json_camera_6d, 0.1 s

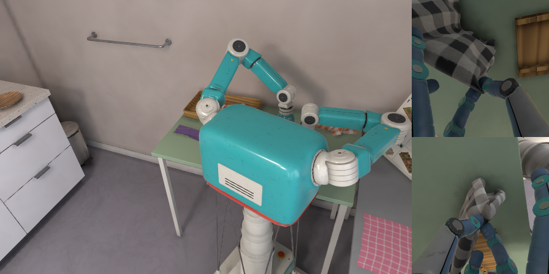R 413 65 1382, 2 72 70, -100 3 0, 0, tips 0 -4 124, 76 0 122, 0 9 123, -77 0 121. L 370 -3 1471, 9 85 52, -98 17 -12, 0, tips 0 6 123, 82 0 119, 0 -7 122, -75 0 122. Base. Camera 1095, -9 -78 -62
{"right": {"position": [0.413, 0.065, 1.382], "rotation": [0.023, 0.697, -0.716, -1.000, 0.028, -0.005], "gripper": 0.000, "thumb": [0.000, -0.004, 0.124], "index": [0.076, 0.000, 0.122], "middle": [0.000, 0.009, 0.123], "ring": [-0.077, 0.000, 0.121]}, "left": {"position": [0.370, -0.003, 1.471], "rotation": [0.189, 0.499, -0.846, -0.978, 0.175, -0.116], "gripper": 0.000, "thumb": [0.000, 0.006, 0.123], "index": [0.082, 0.000, 0.119], "middle": [0.000, -0.007, 0.122], "ring": [-0.075, 0.000, 0.122]}, "base": [0.000, 0.000, 0.000]}

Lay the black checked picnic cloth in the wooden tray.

{"right": {"position": [0.426, 0.066, 1.387], "rotation": [0.021, 0.694, -0.719, -1.000, 0.013, -0.017], "gripper": 0.001, "thumb": [0.000, 0.030, 0.093], "index": [0.076, 0.000, 0.122], "middle": [0.000, -0.033, 0.078], "ring": [-0.077, 0.000, 0.122]}, "left": {"position": [0.383, -0.003, 1.476], "rotation": [0.192, 0.498, -0.846, -0.979, 0.159, -0.128], "gripper": 0.000, "thumb": [0.000, -0.025, 0.094], "index": [0.081, 0.000, 0.120], "middle": [0.000, 0.033, 0.079], "ring": [-0.076, 0.000, 0.121]}, "base": [0.000, 0.000, 0.000]}
